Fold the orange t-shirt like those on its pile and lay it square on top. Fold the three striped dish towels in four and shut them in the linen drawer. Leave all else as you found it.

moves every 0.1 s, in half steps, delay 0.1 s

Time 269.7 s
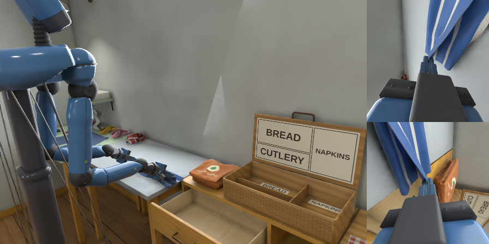C516 R473674590562557553541418540002e384621501 L410674655559557557459582460002e306622585

hold
hold
hold
R500498500 L499498503
R500488500e500490500 L499488503e500490500
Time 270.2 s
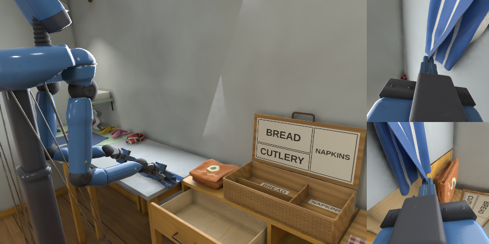C516 R473674590562557553541418540002e384621501 L410674654559557557459582460002e306622585

R500474500e500474500 L500472500e500474500
R500460500e500462500 L499460498e500462500
R500452500e499458498 L499452498e500458500
R499450498e497458499 L500450500e500458500
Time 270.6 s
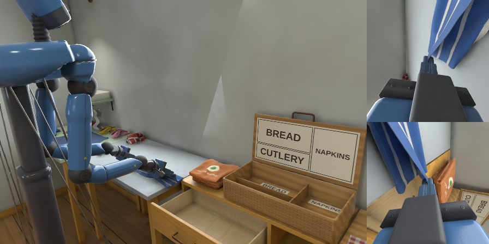C516 R473668590562557553541418540002e384617501 L410668655559557557459582460002e306617585

R499458498e499458498 L500456500e500460500
R500470500e501460502 L500470500e503460501
Re501476502 Le503476501
hold
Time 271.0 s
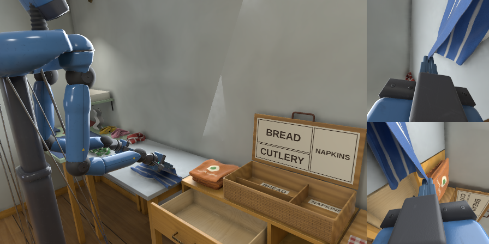C516 R473659590562557553541418540002e384606501 L410659655559557557459582460002e306607585

hold
hold
hold
hold
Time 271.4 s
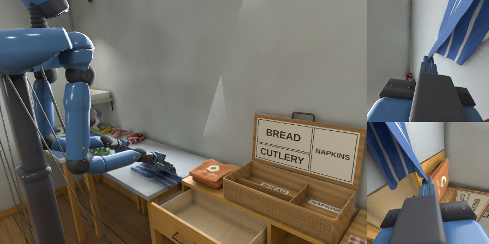C516 R473659590562557553541418540002e384607501 L410659655559557557459582460002e306607585

L500498500
hold
hold
R500486500497500504500 L499486503497500504500
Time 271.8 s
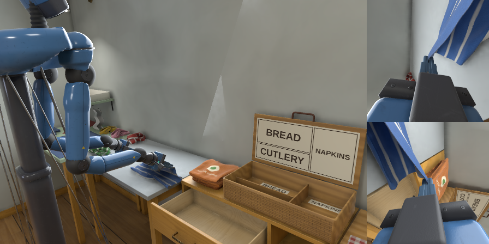C516 R473659590562557553541418540002e384607501 L410659655559557557459582460002e306607585

R499470498493500508500 L496470504493500508500
R498456496487500513500 L493456504487500515500
R496446496483500515500 L492446502484500517500
R493442495484498517500 L492442497484500517500
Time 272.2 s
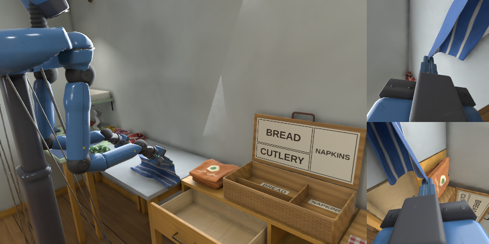C516 R472650590557567547548426547002e385607503 L408650655553567552452574453002e308607585

R492442493484498517500 L490442494484500517500
R488444488485500514500 L488444488486500516500
R483444484488502512500 L483444484488500512500
R479446479491500509500 L479446479491500509500
